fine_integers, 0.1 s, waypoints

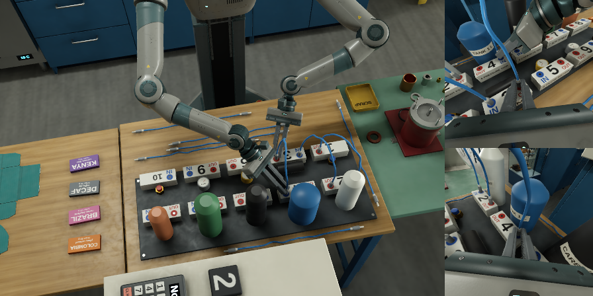R 785 95 879, 55 54 -64, 71 -71 0, 12. L 634 106 875, 69 -32 -65, -42 -91 0, 12. Base. Camera 1499 -174 2326, -54 5 -84, 16 99 -5
78547,9459,87913,-23864,-9885,-11234,1183,63418,10553,87516,26347,-5820,12223,1184,0,0,0

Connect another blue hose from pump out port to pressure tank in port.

78459,9176,85119,-23885,-9950,-11016,0,63138,10830,85072,26696,-5722,11675,31,-33,2,1
